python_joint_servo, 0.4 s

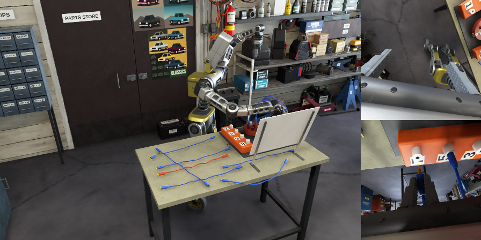R joints 70 22 -59 58 78 -66 -29, 653 -101 162, 35 48 -81, -81 58 -1, 15. L joints -4 133 34 84 135 -115 19, 325 360 520, 0 0 -100, 0 -100 0, 110. Torso joints 479. Base. Camera 787 -2089 1151, -39 80 -45, 91 42 -4
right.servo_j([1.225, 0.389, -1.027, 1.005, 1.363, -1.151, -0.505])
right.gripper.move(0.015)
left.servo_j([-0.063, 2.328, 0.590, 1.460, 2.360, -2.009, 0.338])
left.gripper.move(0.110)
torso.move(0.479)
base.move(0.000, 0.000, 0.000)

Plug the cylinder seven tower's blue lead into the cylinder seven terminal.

right.servo_j([1.190, 0.343, -1.026, 0.921, 1.356, -1.094, -0.570])
right.gripper.move(0.000)
